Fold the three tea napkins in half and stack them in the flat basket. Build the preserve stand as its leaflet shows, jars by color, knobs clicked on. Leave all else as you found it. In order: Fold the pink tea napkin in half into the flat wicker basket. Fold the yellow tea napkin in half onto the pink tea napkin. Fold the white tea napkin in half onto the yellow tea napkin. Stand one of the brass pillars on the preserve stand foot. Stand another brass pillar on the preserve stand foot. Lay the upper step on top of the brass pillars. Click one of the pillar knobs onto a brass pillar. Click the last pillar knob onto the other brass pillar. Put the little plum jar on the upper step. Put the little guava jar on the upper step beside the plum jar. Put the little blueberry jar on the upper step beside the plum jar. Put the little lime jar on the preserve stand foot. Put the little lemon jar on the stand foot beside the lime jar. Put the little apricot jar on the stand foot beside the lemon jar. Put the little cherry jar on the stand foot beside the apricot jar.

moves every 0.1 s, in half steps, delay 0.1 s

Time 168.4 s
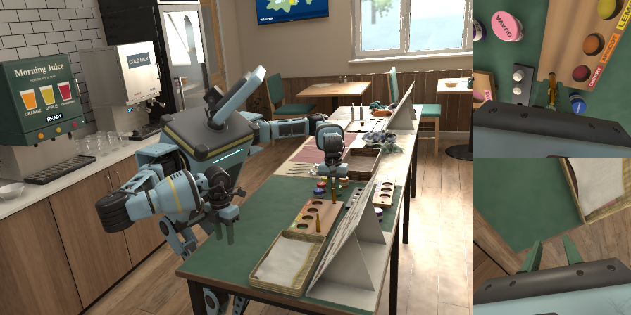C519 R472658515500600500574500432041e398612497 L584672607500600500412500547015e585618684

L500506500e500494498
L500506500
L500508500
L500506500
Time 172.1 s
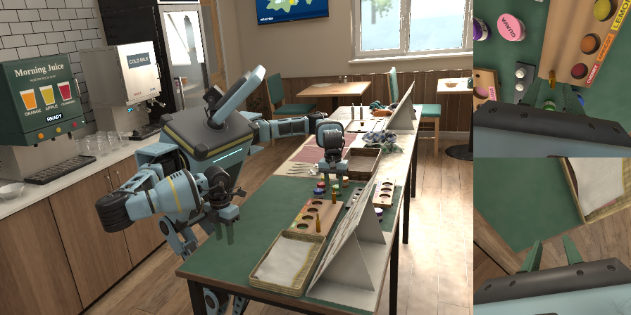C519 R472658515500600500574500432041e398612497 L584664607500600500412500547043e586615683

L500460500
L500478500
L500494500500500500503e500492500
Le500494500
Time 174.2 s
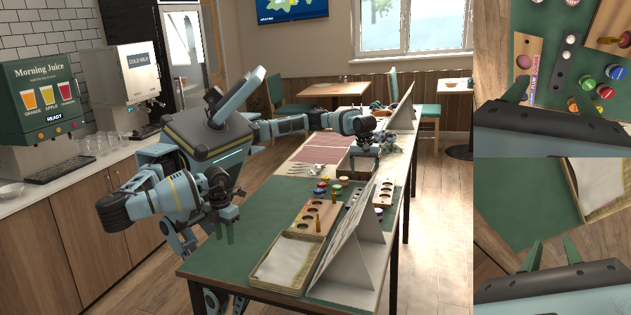C519 R472658515500600500574500432041e398612497 L623659619499600500411499545088e585613685

L577532514500500498503
L568530513500498498500
L560526510
L545520506
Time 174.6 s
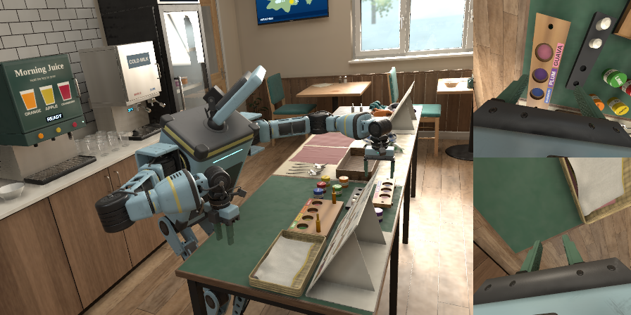C519 R472658515500600500574500432041e398612497 L639666622499600500410499544091e586615677

L531514504
L516506502
L506502501
hold
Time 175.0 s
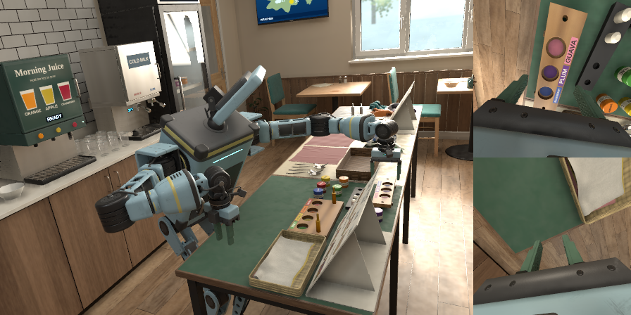C519 R472658515500600500574500432041e398612497 L643668622500600500410500544091e587616674

hold
L498510500
L498522502e499502504
L498534502
L498542502
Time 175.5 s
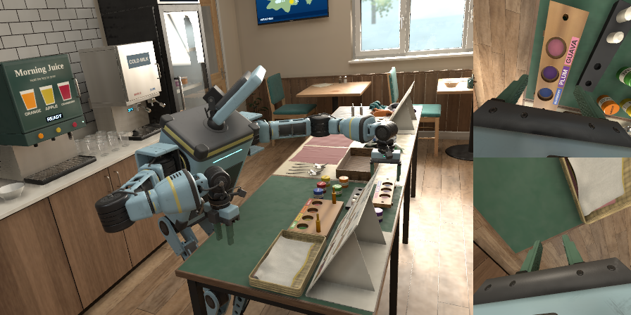C519 R472657515500600500574500432041e398612497 L643671622500600500410500544091e586617675

L498546502
L498542500
L498540500
L500534500
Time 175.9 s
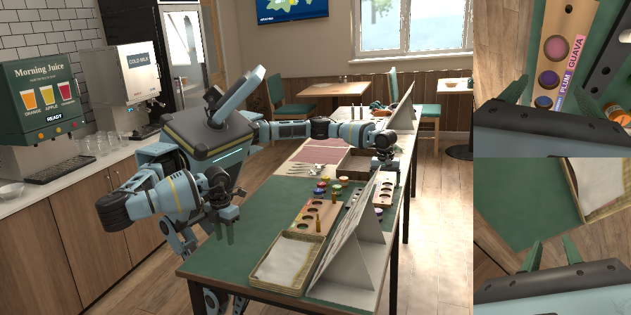C519 R472658515500600500574500432041e398612497 L642681623500600500410500544091e586621675

L500526500
L500518500
hold
L500502500
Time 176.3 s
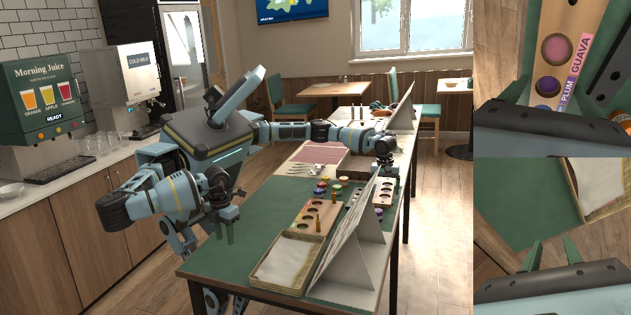C519 R472658515500600500574500432041e398612497 L643686623500600500410500544091e586623674

hold
hold
L500500500500498500489
hold
hold
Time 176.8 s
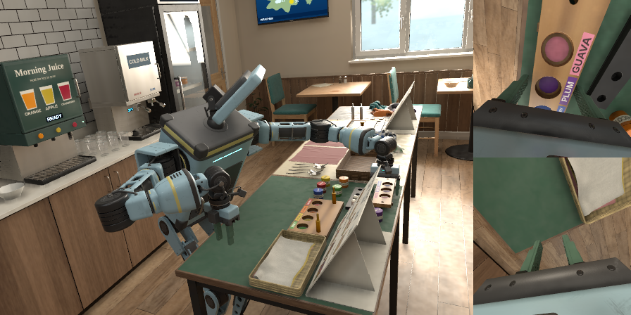C519 R472658515500600500574500432041e398612497 L643686623500600500410500543080e586623674

hold
L500500500500500500460
L500500500500500500460
L500500500500500500490
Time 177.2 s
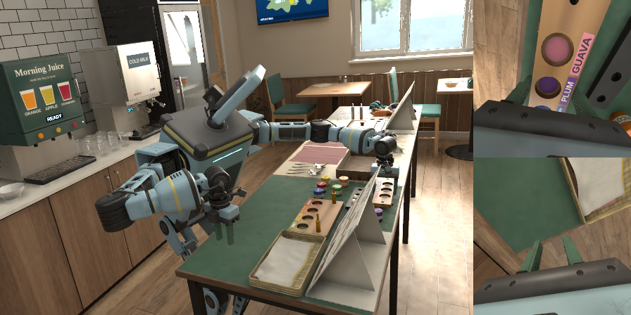C519 R472658515500600500574500432041e398612497 L643686623500600500410500543072e586623674

L500500500500500500490
L500500500500500500490
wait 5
L500496500
L500492500
L500486500
L500478500
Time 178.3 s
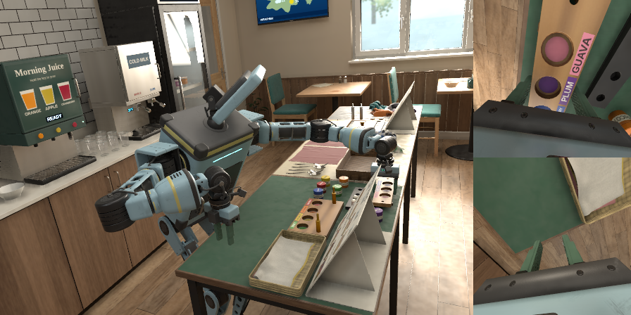C519 R472658515500600500574500432041e398612497 L643684623500600500410500543072e586622674

L500466500
L498456498
L494444499e501472510
L486436500e500468516
